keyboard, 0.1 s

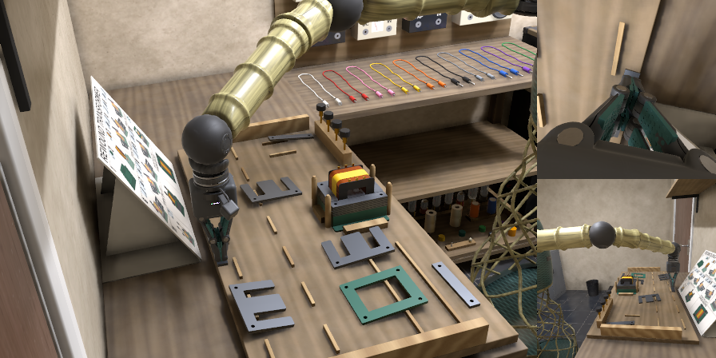R -130 686 919, 0 100 0, -98 0 -21, 0. Camera 728, -3 51 86, 100 5 0

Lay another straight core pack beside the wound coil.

> a2 w4 e1
